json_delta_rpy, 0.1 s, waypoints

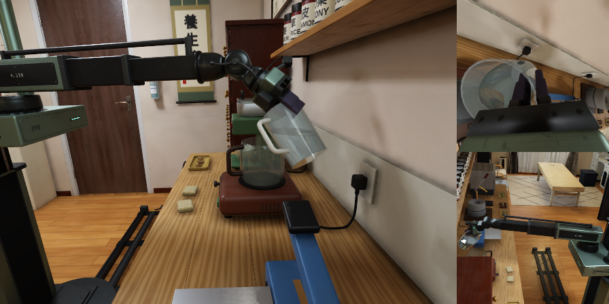R 913 -193 309, 76 -26 -60, 24 -75 62, 13. Camera 748 -807 379, -1 96 -28, 100 0 -3

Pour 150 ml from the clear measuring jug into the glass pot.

{"arm": {"position": {"x": -0.9, "y": 1.1, "z": 0.4}, "rotation": {"roll": 0.8, "pitch": 0.1, "yaw": 0.0}, "grip": 0.00}}
